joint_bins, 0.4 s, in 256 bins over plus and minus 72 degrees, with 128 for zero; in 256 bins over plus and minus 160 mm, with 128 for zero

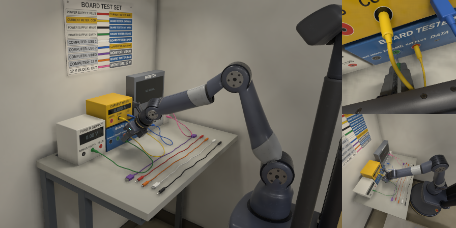R joints -13 35 79 -21 27 29, 676 111 55, 67 0 -75, -1 -100 0, 9. Torso joints 275. Base. Camera -85 1008 569, 49 -81 -32, -85 -53 6

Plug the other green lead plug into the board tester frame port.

129 132 122 130 128 125 0 128 128 128 128
